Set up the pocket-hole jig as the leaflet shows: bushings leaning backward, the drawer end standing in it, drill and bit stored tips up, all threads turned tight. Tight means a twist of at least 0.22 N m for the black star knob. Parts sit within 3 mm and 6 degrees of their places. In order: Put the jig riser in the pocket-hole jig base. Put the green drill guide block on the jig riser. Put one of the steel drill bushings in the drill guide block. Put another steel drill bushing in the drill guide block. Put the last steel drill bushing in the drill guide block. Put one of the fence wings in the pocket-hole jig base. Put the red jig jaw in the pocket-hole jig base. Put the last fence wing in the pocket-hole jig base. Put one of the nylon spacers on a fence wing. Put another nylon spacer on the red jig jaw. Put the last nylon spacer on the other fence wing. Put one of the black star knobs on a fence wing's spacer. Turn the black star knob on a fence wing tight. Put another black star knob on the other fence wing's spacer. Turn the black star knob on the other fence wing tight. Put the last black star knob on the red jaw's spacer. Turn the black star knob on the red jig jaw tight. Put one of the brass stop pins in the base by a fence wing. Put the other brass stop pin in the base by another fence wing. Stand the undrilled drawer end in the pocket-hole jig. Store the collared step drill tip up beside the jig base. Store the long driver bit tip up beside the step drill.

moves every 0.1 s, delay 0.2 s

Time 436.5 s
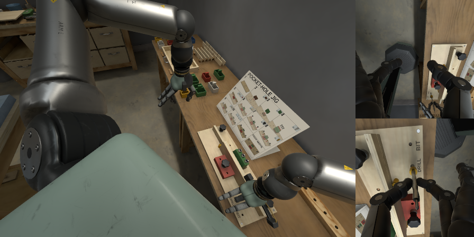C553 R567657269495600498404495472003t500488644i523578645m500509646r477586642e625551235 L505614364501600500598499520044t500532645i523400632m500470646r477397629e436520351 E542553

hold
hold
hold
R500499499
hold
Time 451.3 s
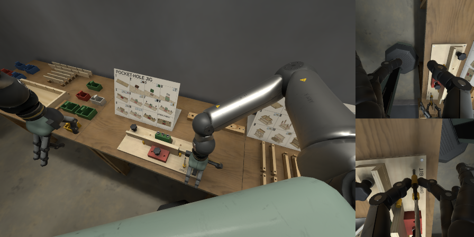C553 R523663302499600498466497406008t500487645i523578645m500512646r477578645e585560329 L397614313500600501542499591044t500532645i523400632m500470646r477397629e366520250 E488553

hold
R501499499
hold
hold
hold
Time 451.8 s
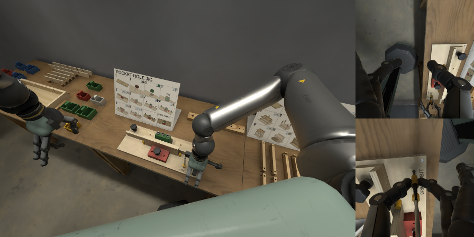C553 R523664302499600498466497406007t500487644i523578645m500512646r477578645e585561329 L397614313500600501542499591044t500532645i523400632m500470646r477397629e366520250 E488553

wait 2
Rt500508497m500487495
Rt500502499m500497499
Rt500499500m500501500
hold
Rt500499500
Rt500499500m500500499
Rt500496500m500503500
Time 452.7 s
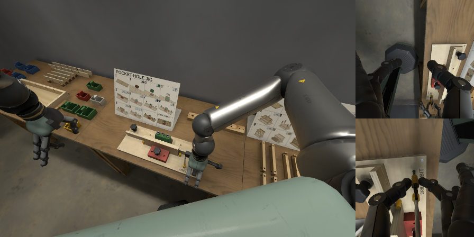C553 R523664302499600498466497406011t500485645i523578645m500514647r477578645e585561329 L397614313500600501542499591044t500532645i523400632m500470646r477397629e366520250 E488553

Rt500491500i500510495m500508500r500510495
Rt500487500i500514492m500512500r500516491
Rt500487500i500518489m500512500r500516490
Rt500491500i500516489r500515490
Ri500512491r500510492
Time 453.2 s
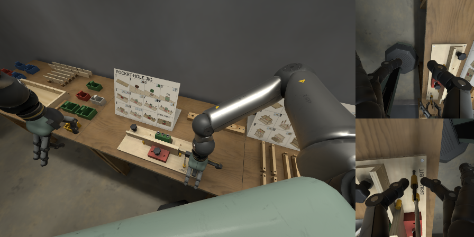C553 R523664302499600498466497406024t500479645i523585642m500520647r477585641e585561329 L397614313500600501542499591044t500532645i523400632m500470646r477397629e366520250 E488553

Ri500507494r500508494
hold
Ri500502498r500504496
Ri500504496r500502498
Ri500504496
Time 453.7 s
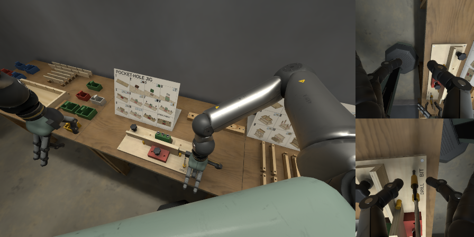C553 R523664302499600498466497406041t500470645i523600632m500528647r477600631e585561329 L397614313500600501542499591044t500532645i523400632m500470646r477397629e366520250 E488553

Rr500503498
R501495499
R501484499r500502498
R502472501
R503464506
R506464515
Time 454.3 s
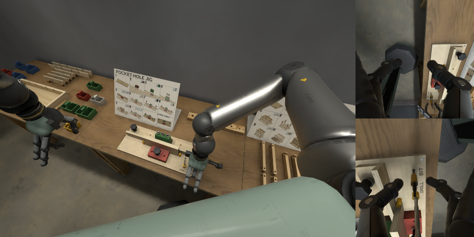C553 R523661302499600498466497406041t500470645i523600632m500528647r477603629e585559329 L397614313500600501542499591044t500532645i523400632m500470646r477397629e366520250 E488553

R511473528
R515480537
R517480540501500499500e521476490
R517477539e515468490
R515474537502500499500e514472490
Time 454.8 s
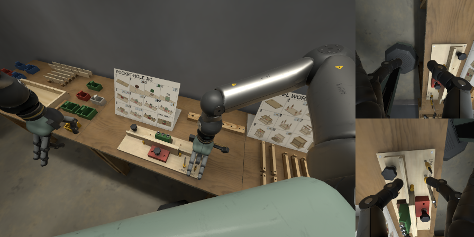C553 R527645314498600498466497406041t500470645i523600632m500528647r477603629e595547326 L397614313500600501542499591044t500532645i523400632m500470646r477397629e366520250 E488553

R515472535e511477490
R517470535e509473489
R517474532501500499500e506478491
R514484524
R510494514
